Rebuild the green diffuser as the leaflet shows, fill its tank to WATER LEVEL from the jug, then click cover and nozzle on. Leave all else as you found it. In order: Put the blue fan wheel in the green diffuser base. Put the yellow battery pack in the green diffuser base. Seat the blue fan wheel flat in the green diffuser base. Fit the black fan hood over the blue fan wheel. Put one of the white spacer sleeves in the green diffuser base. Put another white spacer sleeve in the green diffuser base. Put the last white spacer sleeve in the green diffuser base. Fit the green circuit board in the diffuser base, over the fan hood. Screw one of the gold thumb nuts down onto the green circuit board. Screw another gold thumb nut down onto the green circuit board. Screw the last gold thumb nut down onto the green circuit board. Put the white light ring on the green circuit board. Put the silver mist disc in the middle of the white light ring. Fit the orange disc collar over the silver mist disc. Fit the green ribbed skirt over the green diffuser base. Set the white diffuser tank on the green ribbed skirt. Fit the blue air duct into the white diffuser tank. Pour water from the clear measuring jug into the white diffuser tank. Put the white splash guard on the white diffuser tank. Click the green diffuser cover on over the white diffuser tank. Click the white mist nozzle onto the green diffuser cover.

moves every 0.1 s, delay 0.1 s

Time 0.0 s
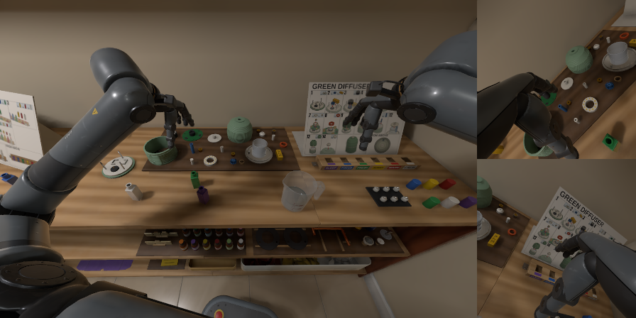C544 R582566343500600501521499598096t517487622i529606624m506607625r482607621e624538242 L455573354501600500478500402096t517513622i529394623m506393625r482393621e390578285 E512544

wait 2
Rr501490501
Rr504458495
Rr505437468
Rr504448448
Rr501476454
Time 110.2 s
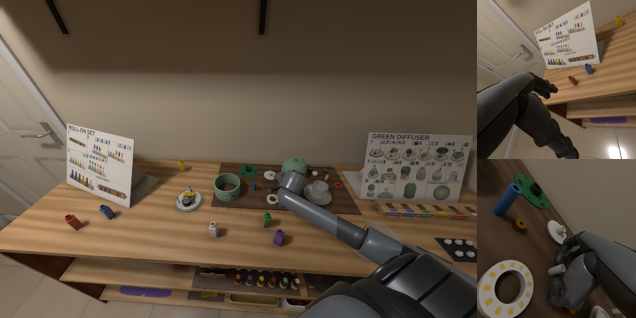C538 R552650381520597512491490599012t517527607i526566609m506544575r487541567e599602279 L363580267500600500542500409096t517513622i529394623m506393625r482393621e389592181 E475538

R500489500t501500500
Rt499500500
Rt499500500
hold
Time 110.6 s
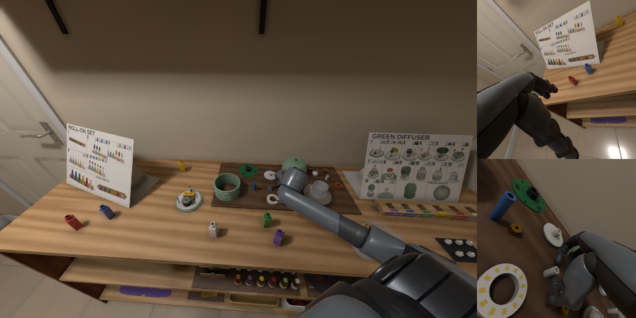C538 R552647381520597512491490599012t517527608i526566609m506544575r487541567e600602279 L363580267500600500542500409096t517513622i529394623m506393625r482393621e389592181 E475538

R500500500t500503500i500497500
Rt500505500i499495500
hold
Ri499495500
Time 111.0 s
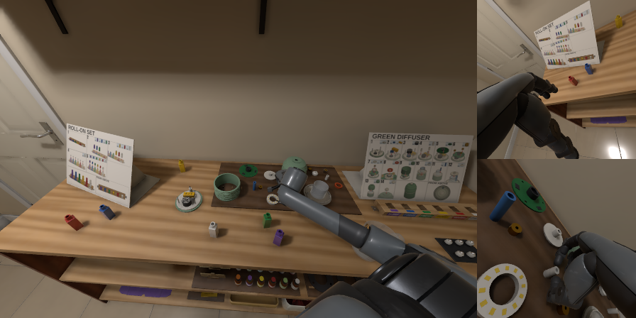C538 R551647381520597512491490599006t517530608i525562609m506544575r487541567e600601279 L363580267500600500542500409096t517513622i529394623m506393625r482393621e389592181 E475538

Ri499495500
Rt500501500i499495500
Rt500502500i500495500
Rt500503500i500495500
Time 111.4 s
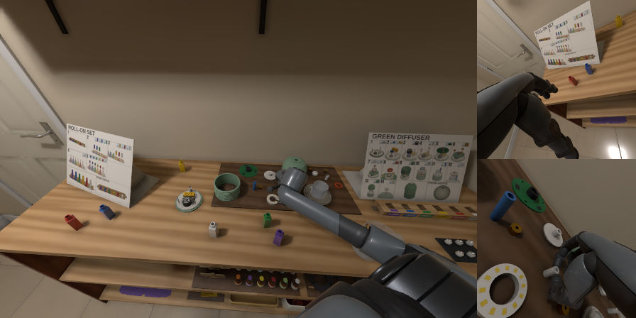C538 R551647381520597512491490599002t517532608i525557609m506544575r487541567e600601279 L363580267500600500542500409096t517513622i529394623m506393625r482393621e389592181 E475538

Rt500499500i500499500
Rt501502498i500498498m500500499r500500499
Rt501504497i500497497m500500497r500500497
Rt501504498
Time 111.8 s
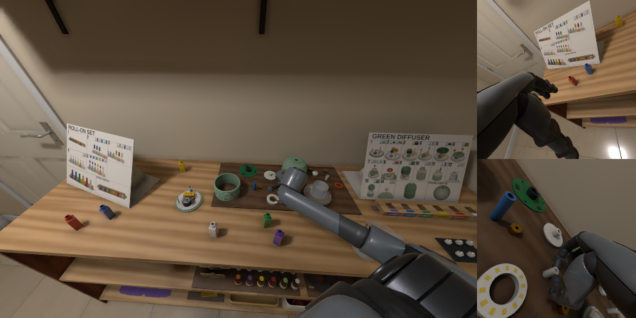C538 R551647381520597512491490599000t517533607i525555608m506544574r487541565e600601279 L363580267500600500542500409096t517513622i529394623m506393625r482393621e389592181 E475538

R500499500t501504499i500496499m500500497r500500497
R500492500m500500497r500500497
R499484500t500502500i500498500m500500497r500500497
R494473499m500500497r500500497
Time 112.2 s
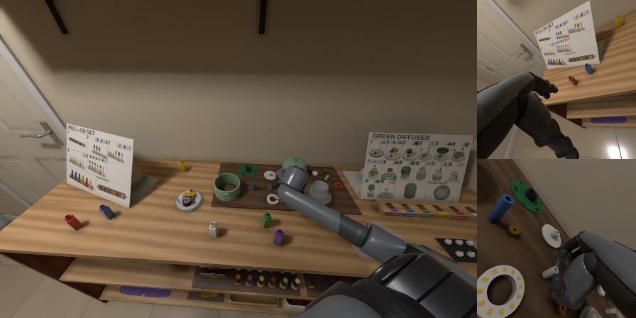C538 R551644381520597512491490599000t517533607i525554609m506544570r487541562e600601279 L363580267500600500542500409096t517513622i529394623m506393625r482393621e389592181 E475538

R488464498r500501499e502491511
R476464496t500502500i500498499e496493517
R464468494t500502500i500498499e488500521
R455477492t500504501i500498501m500500507r500499506e480506524
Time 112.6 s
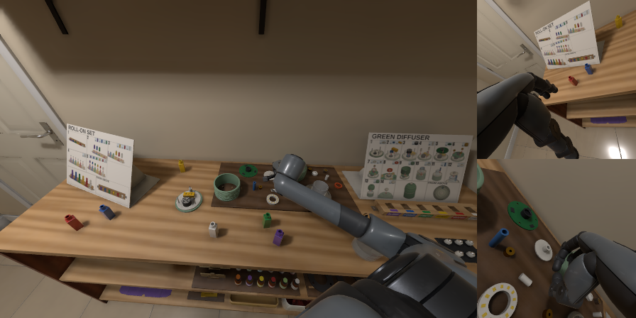C538 R541628379520597512491489599000t517536607i524552608m506544568r487541560e598599286 L363580267500600500542500409096t517513622i529394623m506393625r482393621e389592181 E475538

R451486491t500504501e475508525
R451492492t500504501i500499501r500499505
R450495491t500502500
R459498492t500502498i500497498m500500499r500500499
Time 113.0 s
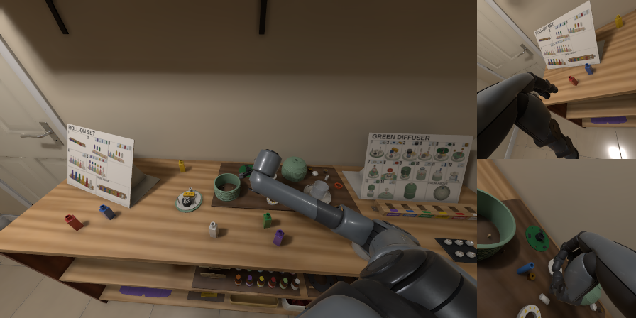C538 R519624375520597512491489599000t517539608i524551609m506544575r487540566e586603296 L363580267500600500542500409096t517513622i529394623m506393625r482393621e389592181 E475538

R480500496m500500497r500500497
hold
Rm500500497r500500497
R502498500m500500498
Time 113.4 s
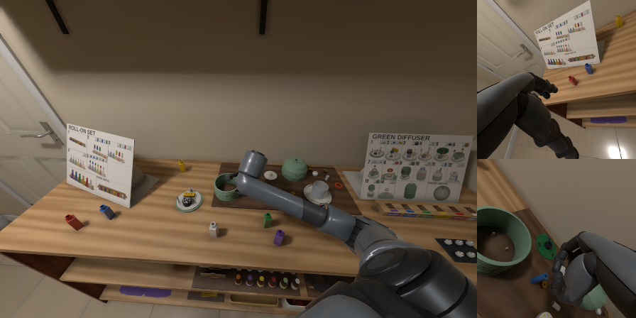C538 R514624374520597512491490599000t517539607i524550608m506544572r487540564e582604299 L363580267500600500542500409096t517513622i529394623m506393625r482393621e390592181 E475538

R502494500500500501500t500497500i500504500m500499500r500500501
R507492501499500505500t500491502i501512501m500500503r500500503
R519493503497499512500t500488501i501515501m500500504r500500504
R530497504496498517500
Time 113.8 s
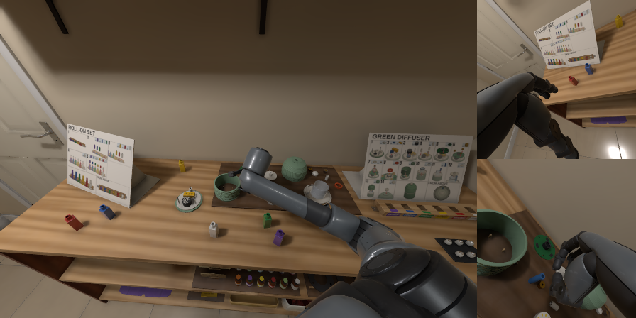C538 R518621375511599510492491599004t517532608i525560609m506544573r487540565e586604295 L363581267500600500542500409096t517513622i529394623m506393625r482393621e390592181 E475538

R537498505496498521500
R539500506495499524500i500502500
R539503506495499525500
R537508505495500524500
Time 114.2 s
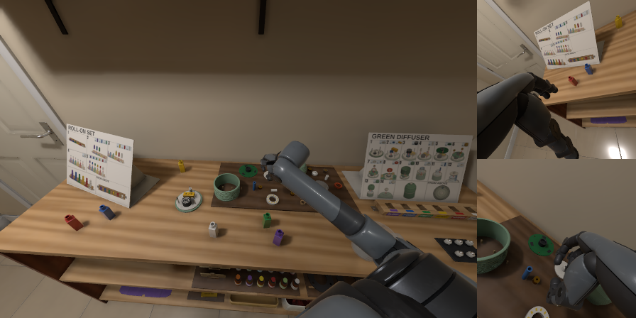C538 R533622377476597502491495600012t517527608i526566609m506544575r487540567e595605280 L363580267500600500542500409096t517513622i529394623m506393625r482393621e389593181 E475538

R534516505495500524500
R530526505496500523500
R524535504497500519500
R516538502497501513500
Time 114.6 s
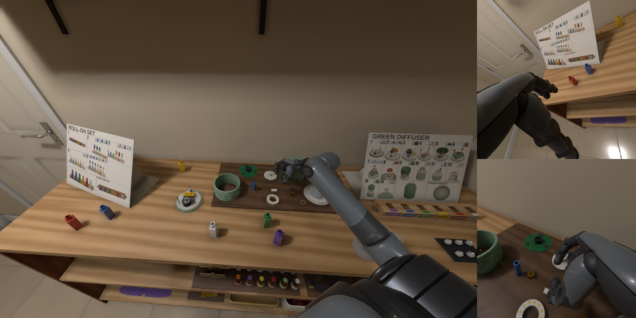C538 R545630379448585497492498600012t517527608i526566609m506544575r487540567e596608271 L363580267500600500542500409096t517513622i529394623m506393625r482393621e389593181 E475538

R507533501498501507500
R502524500
R500512499500500501500
hold
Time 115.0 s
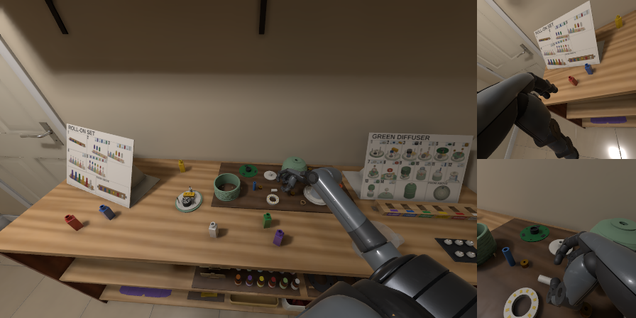C538 R547642379440580495492500600012t517527608i526566609m506544575r487540567e594611268 L363580267500600500542500409096t517513622i529394623m506393625r482393621e390593181 E475538

hold
R496504500500502499500
R492510499500504499500
R490512499500504500500
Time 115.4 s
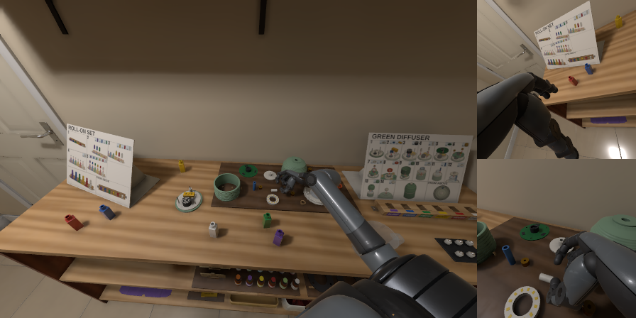C538 R546645379440580497495500600012t517527608i526566609m506544575r487540567e592613267 L363580267500600500542500409096t517513622i529394623m506393625r482393621e389592181 E475538

R489513498500504500500
R494515499
R498515499
R500509500
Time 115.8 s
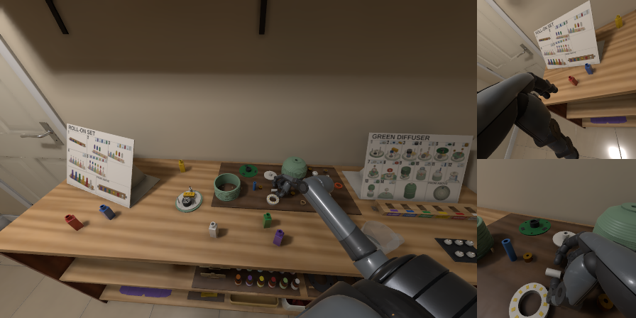C538 R543650379440580500499499600012t517527608i526566609m506544575r487540566e589615266 L363580267500600500542500409096t517513622i529394623m506393625r482393621e390592181 E475538

hold
hold
Rt500499500
hold
R500503500
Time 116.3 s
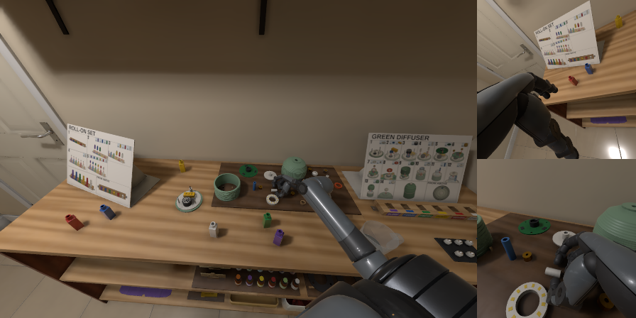C538 R543650379441581500499499600012t517526608i526566609m506544575r487540566e589615266 L363580268500600500542500409096t517513622i529394623m506393625r482393621e390593181 E475538

R500500500r500501501
R500500500
hold
Rr500500501
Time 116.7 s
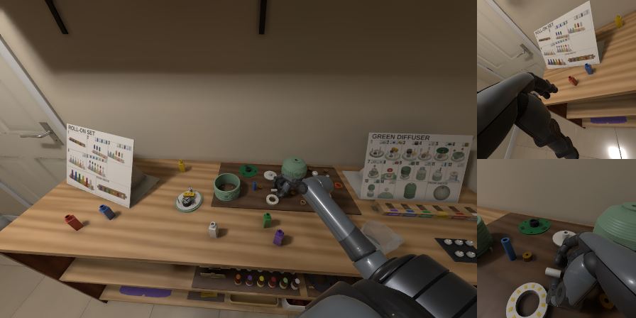C538 R543650378440580500499500600013t517526608i526566609m506544575r487541567e589615265 L363580267500600500542500409096t517513622i529394623m506393625r482393621e389592181 E475538

hold
R500500500t500503500i500497500
Rt500505500i499494500
Rr500500499
Rt500503500i499494500
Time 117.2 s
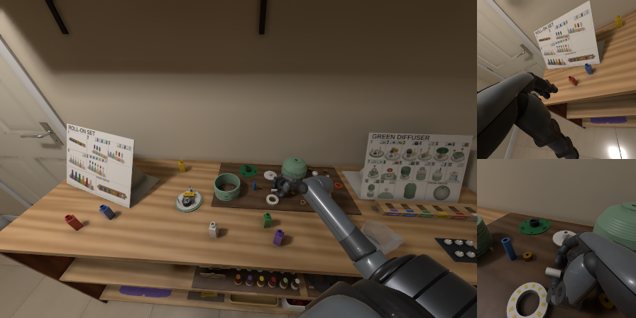C538 R543650378440580499499500600007t517529608i525562609m506544575r487540567e589615265 L363580267500600500542500409096t517513622i529394623m506393625r482393621e389592181 E475538

Ri499494500
Rt500502500i499494500
Ri499494499
Ri500499499
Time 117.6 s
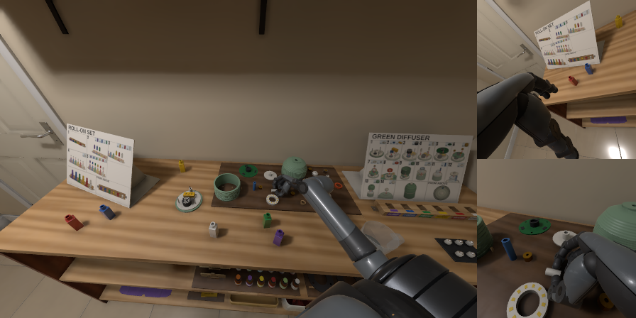C538 R543650378440580499499500600002t517532608i525555610m506544575r487540567e589615266 L363580267500600500542500409096t517513622i529394623m506393625r482393621e390592181 E475538

Rt501501499i500498498
Rt501504498i500496497m500500497r500500497
Rt501503498
Rt500504498m500500497r500500497
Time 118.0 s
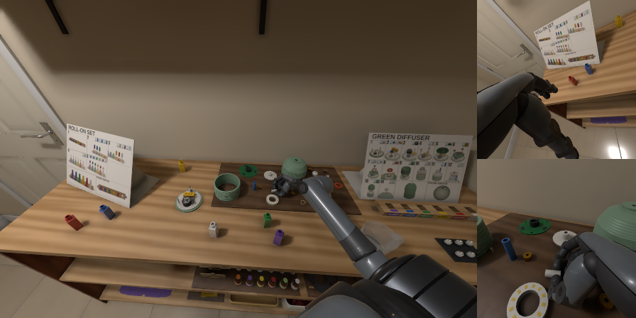C538 R543650378440580499499500600001t517532608i525555609m506544573r487540565e589615266 L363580267500600500542500409096t517513622i529394623m506393625r482393621e390592181 E475538

Rm500500497r500500497
R500497500i500495498m500500497r500500497
R500494500m500500497r500500497
R500492500t501503499i500496498m500500497r500500497
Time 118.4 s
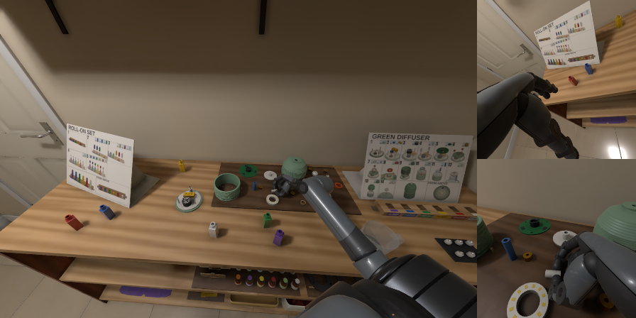C538 R543649378440580499499500600001t517532607i525555609m506544569r487541561e590615266 L363580267500600500542500409096t517513622i529394623m506393625r482393621e390592181 E475538

R500491500i500497498r500501498
R500492500m500500499r500501500
R500492500m500500501
R500492500
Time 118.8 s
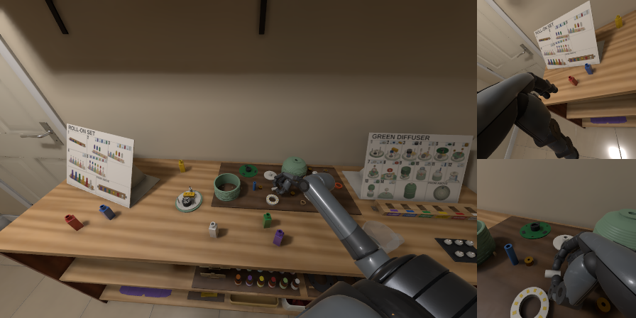C538 R543646378440580499499500600001t517531608i525554609m506544567r487541559e590614266 L363580267500600500542500409096t517513622i529394623m506393625r482393621e390592181 E475538

R500493500
R500495500
hold
R500500500
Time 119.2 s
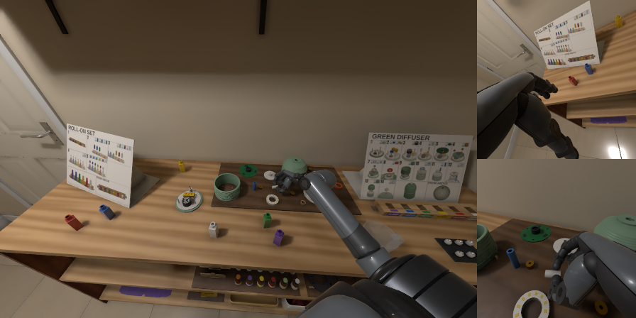C538 R543643378440580499499500600001t517531608i525554609m506544568r487542560e591614266 L363580267500600500542500409096t517513622i529394623m506393625r482393621e390592181 E475538

hold
R500500500500500499500
R501498500500500495500
R501497500500500489500
R501496501501499484500
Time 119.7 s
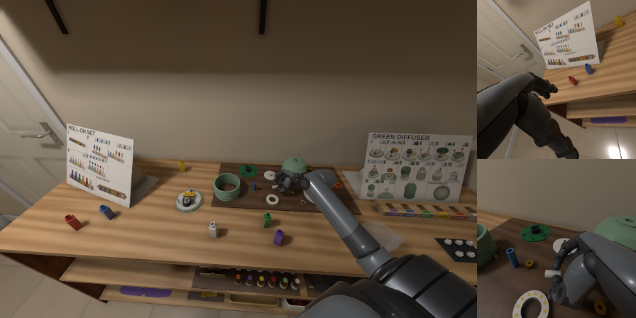C538 R543643378443582499499500600001t517531608i525554609m506544568r487542560e591614266 L363580267500600500542500409096t517513622i529394623m506393625r482393621e389592181 E475538

R501495501501499481500
R501495500500499481500
R501495500500499481500r500500501
R501496501501499480500t501504499i500496498
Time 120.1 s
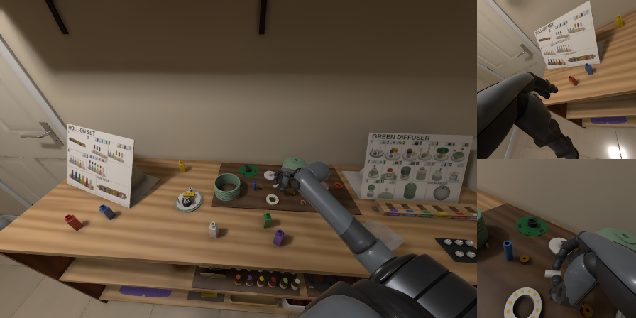C538 R545641379469595499498500600001t517531608i525554609m506544568r487542560e593610272 L363580267500600500542500409096t517513622i529394623m506393625r482393621e390592181 E475538

R501496501501499481500m500500499r500500499
R501496501500499481500t501503499i500497498r500500499
R501496501500499480500
R501498501501499481500
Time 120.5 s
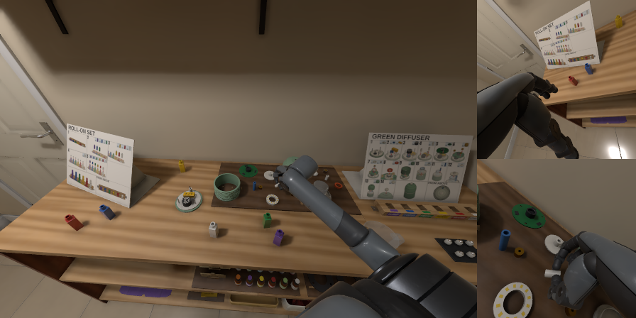C538 R546639379499600500496500600001t517532608i525555609m506544567r487542560e594607279 L363580267500600500542500409096t517513622i529394623m506393625r482393621e389592181 E475538

R501500500501499481500i500496498
R501502500501499481500t500503499
R501503500501499480500
R501504500501499481500i500497498
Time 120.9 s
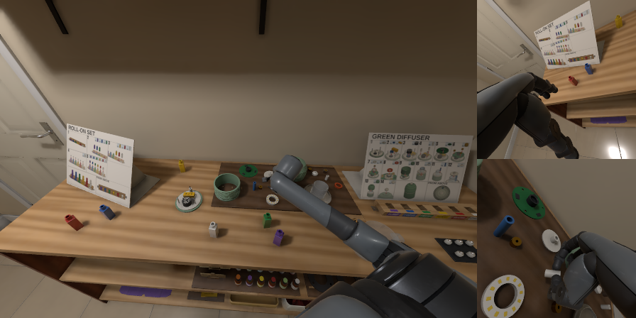C538 R548639379525597502495500600001t517532608i525554609m506544567r487542560e593606284 L363580267500600500542500409096t517513622i529394623m506393625r482393621e389592181 E475538

R501504501501499481500r500500501
R502504501501499481500
R502504500501499481500m500500501
R502505500501499480500
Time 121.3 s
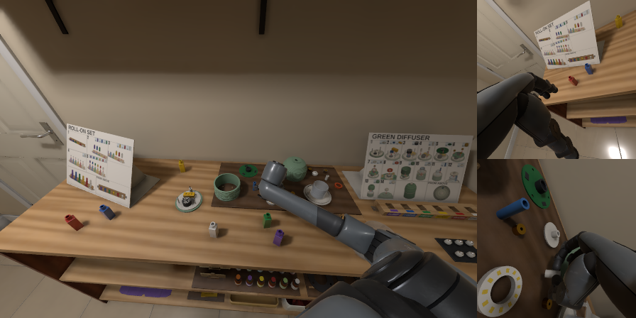C538 R549641380555584504494500600001t517532608i525554609m506544567r487542560e589604291 L363580267500600500542500409096t517513622i529394623m506393625r482393621e390592181 E475538

R502505501501499481500
R502505501501499482500
R501505500501499484500
R501503500501500491500
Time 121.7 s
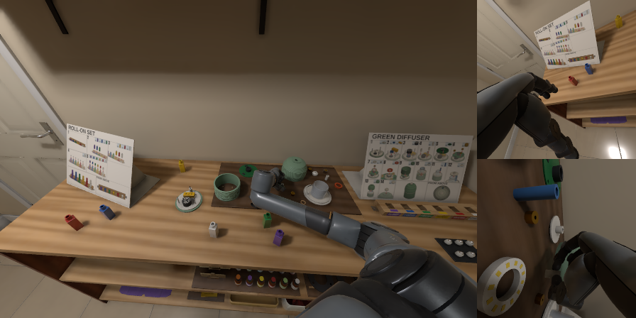C538 R551642380574567506492500600001t517532608i525554609m506544568r487542561e586604295 L363580267500600500542500409096t517513622i529394623m506393625r482393621e390592181 E475538

R501500500500500497500
R500500499
Re502497502
hold
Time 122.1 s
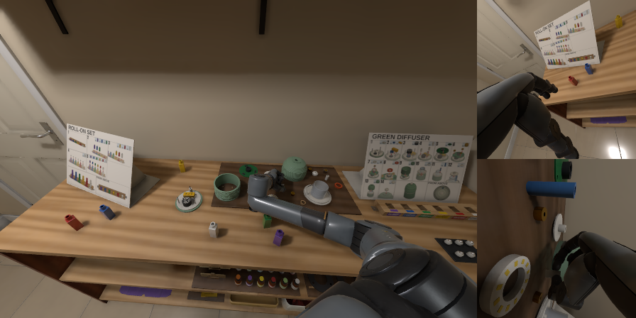C538 R551643380580560506492500600001t517532608i525554609m506544568r487542561e584604296 L363580267500600500542500409096t517513622i529394623m506393625r482393621e390592181 E475538

hold
hold
hold
R500501500505500500500
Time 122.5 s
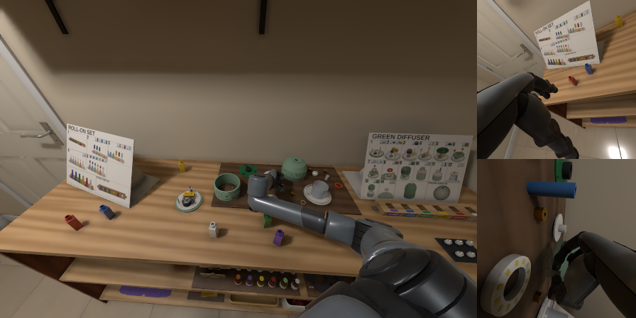C538 R551643380580560506492500600001t517532608i525554609m506544568r487542561e585603297 L363580267500600500542500409096t517513622i529394623m506393625r482393621e390592181 E475538

R500501500511500500500
R500502499513500500500
R501503499512500500500
R502508498506500500500
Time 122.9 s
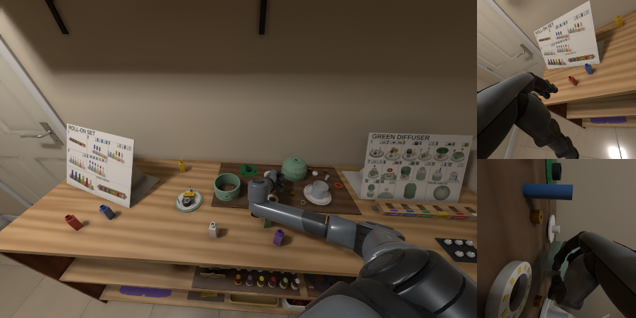C538 R550641381579559517492481598001t517532608i525555609m506544568r487542561e586604296 L363580268500600500542500409096t517513622i529394623m506393625r482393621e390593182 E475538

R504516497500500499500
R502503504498500500500
hold
Rt501503499
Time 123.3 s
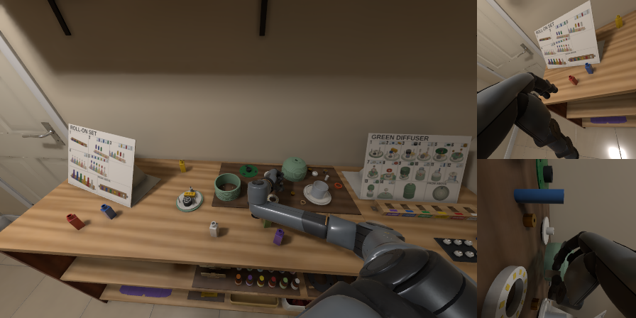C538 R550641382578559518492480598001t517532608i525555609m506544568r487542561e585604295 L363580267500600500542500409096t517513622i529394623m506393625r482393621e390593181 E475538

hold
hold
R500498502500500500500
R499495502
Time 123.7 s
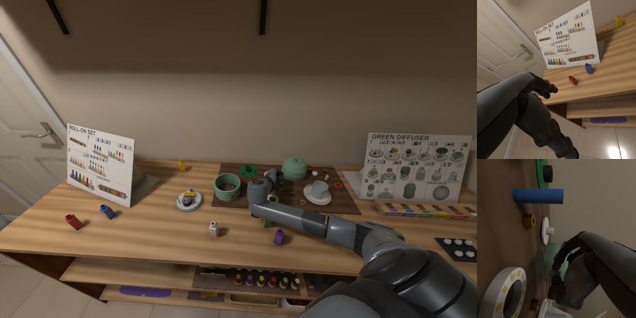C538 R550640382579559518492480598001t517532608i525554609m506544568r487542561e586604295 L363580267500600500542500409096t517513622i529394623m506393625r482393621e390592181 E475538

R498493501
R498493499
hold
hold
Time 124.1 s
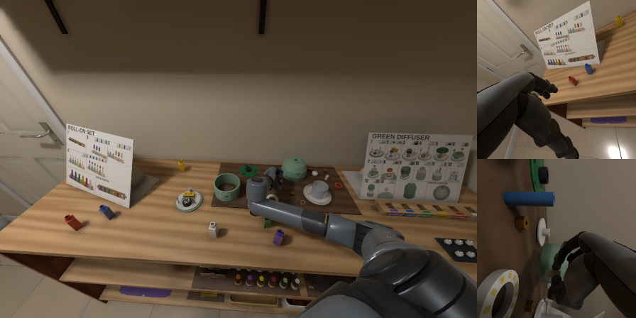C538 R549638382579559518492480598001t517532608i525554609m506544568r487542561e585604296 L363580267500600500542500409096t517513622i529394623m506393625r482393621e390592181 E475538

hold
hold
R500493500
R500485500500498500500
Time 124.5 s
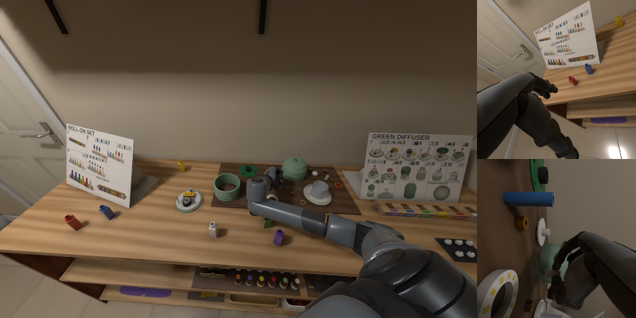C538 R549638381579559518492480598001t517532608i525554609m506544568r487542561e585604295 L363580267500600500542500409096t517513622i529394623m506393625r482393621e389592181 E475538

R499480500500492500500
R499479500499485500500
R500482501499480500500
R499489501499478500500
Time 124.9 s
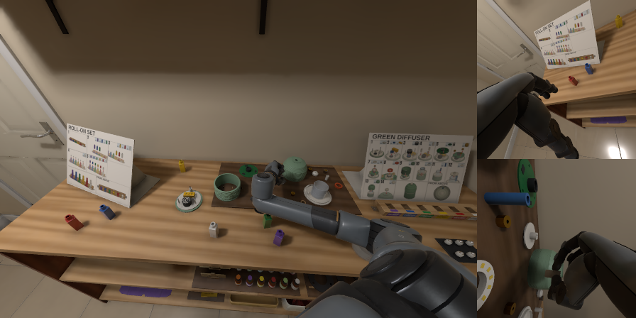C538 R549629382575559530477481595001t517532608i525554609m506544568r487542561e591600294 L363580267500600500542500409096t517513622i529394623m506393625r482393621e390592181 E475538

R499495502499477500500t501504498i500496498
R498499503500477501500m500500499r500500499e527469488
R498503503500477501500t501505498i500495497m500500498r500500498
R499506503499477500500i500494497m500500497r500501497
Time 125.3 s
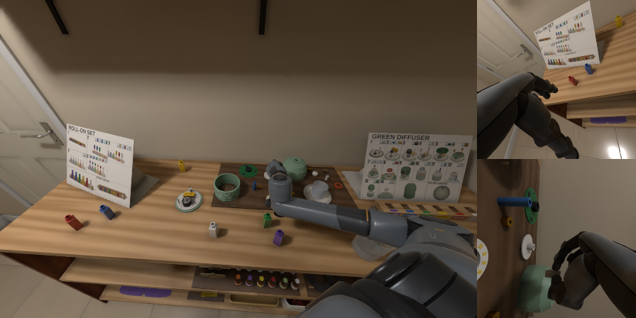C538 R547627384558559556442482579001t517532608i525555610m506544567r487542560e606585288 L363580267500600500542500409096t517513622i529394623m506393625r482393621e390593181 E475538

R500510503499477500500t501506498
R501515502500478501500m500501498r500501498
R502522501500480501500m500501498
R502528501499484500500
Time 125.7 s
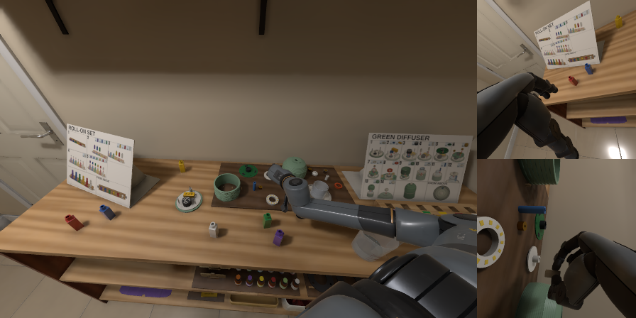C538 R546632385540559570421482559001t517532608i525554610m506545565r486543557e611578284 L363580267500600500542500409096t517513622i529394623m506393625r482393621e390593181 E475538

R501529500499491500500
R501525500t501505498
R501514500t501504498i500495497
R500504500t501503499i500497498m500500501r500500501
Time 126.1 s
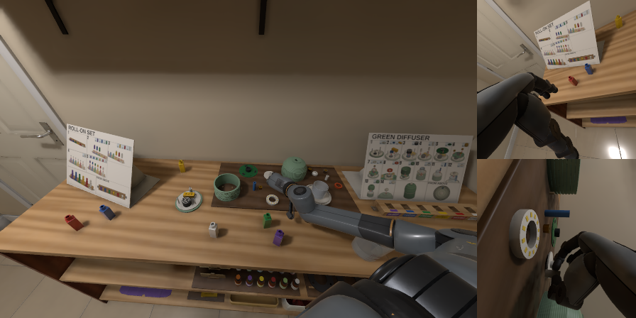C538 R546643385531560574415483550002t517532608i525554610m506545564r486543557e610585279 L363580267500600500542500409096t517513622i529394623m506393625r482393621e390593181 E475538

Rt500503499m500499503r500499502
Rr500499503
R500501500m500499503
R500502500
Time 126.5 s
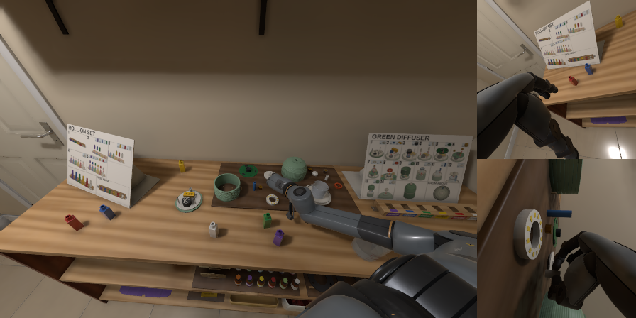C538 R546644386531560574415483550001t517532608i525554610m506544567r487542559e610586279 L363580267500600500542500409096t517513622i529394623m506393625r482393621e390593181 E475538

R500504500
R500505500
R500505500
hold
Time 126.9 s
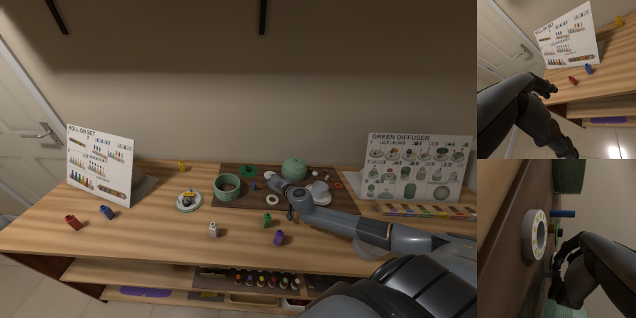C538 R546646386531560574415483550001t517532608i525554610m506544568r487542560e609588278 L363580267500600500542500409096t517513622i529394623m506393625r482393621e390593181 E475538

hold
hold
R500501500
hold
R500501500
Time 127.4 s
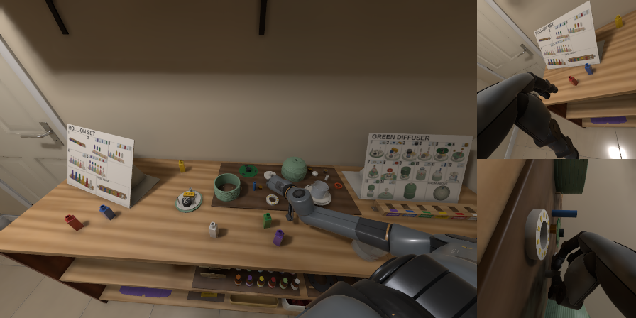C538 R546646386531560574415483550001t517532608i525554610m506544568r487542560e609588278 L363580267500600500542500409096t517513622i529394623m506393625r482393621e390593181 E475538

hold
hold
R500501500
R500502500e500500501
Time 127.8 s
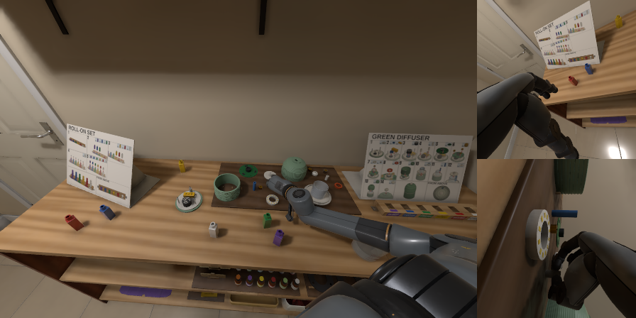C538 R546646386531560574415483550001t517532608i525554610m506544568r487542560e609588278 L363580267500600500542500409096t517513622i529394623m506393625r482393621e390593181 E475538

Re500499502
hold
hold
R501502500t502503499i500496498m500500501r500499501
R500503500i500496497
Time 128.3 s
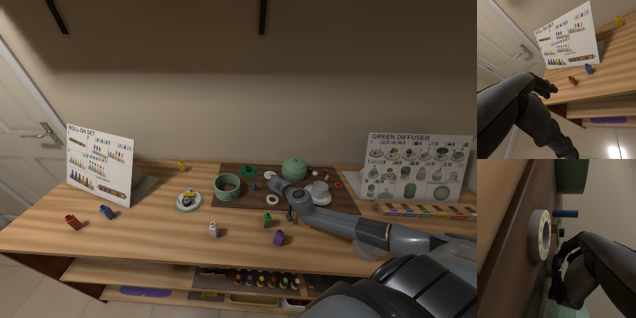C538 R546647386531560574415483550001t516532608i525555610m506544568r487542560e609588279 L363580267500600500542500409096t517513622i529394623m506393625r482393621e390593181 E475538

Rt502504499i500495497m500501499r500500499
Rm500501498r500501498
Rt501505498i499494497m500500497
Rt501506497i499494496m500500497r500501498
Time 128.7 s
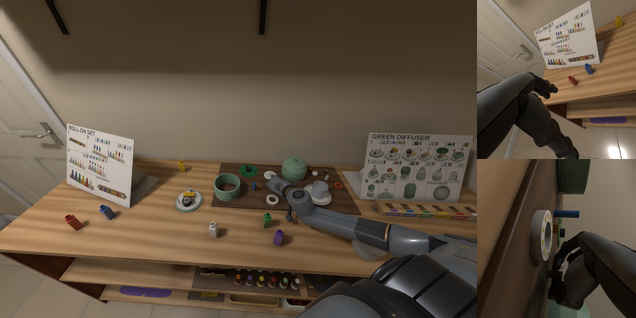C538 R546647386531560574415483550001t517532608i525554609m506544566r487542559e609588279 L363580267500600500542500409096t517513622i529394623m506393625r482393621e390593181 E475538

Rr500501498
R501502500t502506498m500501498
R501503500
hold
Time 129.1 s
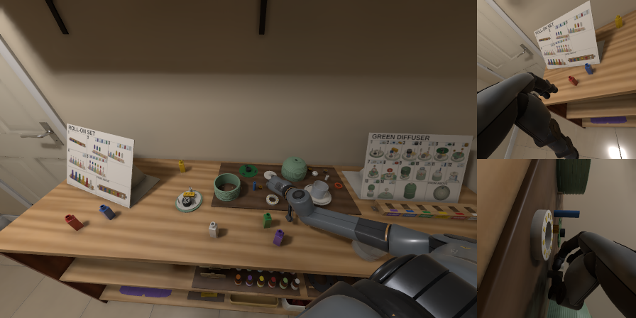C538 R546647386531560574415483550002t517532608i525554609m506545564r486543557e609589279 L363580267500600500542500409096t517513622i529394623m506393625r482393621e390593181 E475538

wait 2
Rt501503499i500497498
Rt500500499i500499500
Rt500499500i500501500
R500501501t500498500i500502500
